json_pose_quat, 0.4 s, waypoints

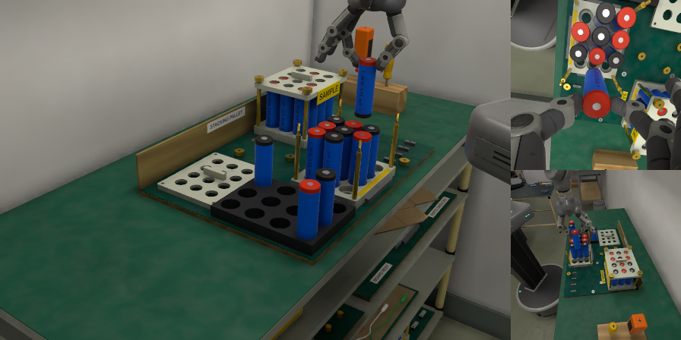R 531 36 275, 3 2 -100, 85 53 4, 30, tips 0 -27 175, 30 95 176, 0 26 177, -30 99 175. Base. Camera -393 843 623, 77 -45 -45, -50 -87 2
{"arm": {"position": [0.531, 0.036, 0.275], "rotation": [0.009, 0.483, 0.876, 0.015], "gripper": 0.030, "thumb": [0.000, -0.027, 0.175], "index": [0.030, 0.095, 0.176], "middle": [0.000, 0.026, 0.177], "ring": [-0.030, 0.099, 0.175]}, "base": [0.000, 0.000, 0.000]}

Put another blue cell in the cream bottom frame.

{"arm": {"position": [0.531, 0.036, 0.209], "rotation": [0.009, 0.479, 0.877, 0.015], "gripper": 0.015, "thumb": [0.000, 0.000, 0.164], "middle": [0.000, -0.014, 0.158]}}
